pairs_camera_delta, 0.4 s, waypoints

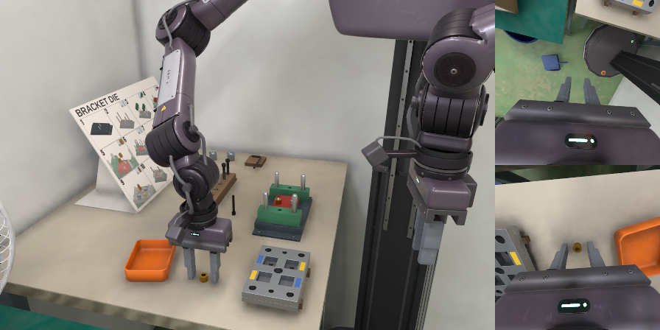R -87 213 814, 1 92 40, -96 -9 25, 37. L 251 119 591, 1 92 39, 14 -39 91, 24. Camera 531, -1 -92 -39

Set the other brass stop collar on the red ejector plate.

R: position x=+0 y=+0 z=+0 rotation rx=-0.1 ry=+0.0 rz=+0.1 grip=-37 | L: position x=-1 y=+0 z=+0
